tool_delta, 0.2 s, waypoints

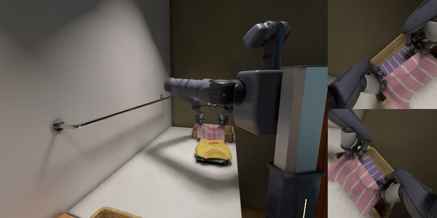R 437 362 1246, -5 100 2, 2 -2 100, 0, tips 16 43 122, 21 59 126, 4 57 124, -13 52 122, -27 54 109. L 296 364 1302, 5 100 -2, -48 1 -87, 0, tips 17 -44 122, 20 -57 126, 4 -57 125, -12 -51 122, -27 -53 109. Base. Camera 492, 0 18 98, 100 3 0

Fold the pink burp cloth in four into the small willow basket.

R492518510500500500500t502513495i499488496m500496498r500501500l500501500 L497482508500500500500t501487495i499512496m500506497r500499500l500500500 B500500500
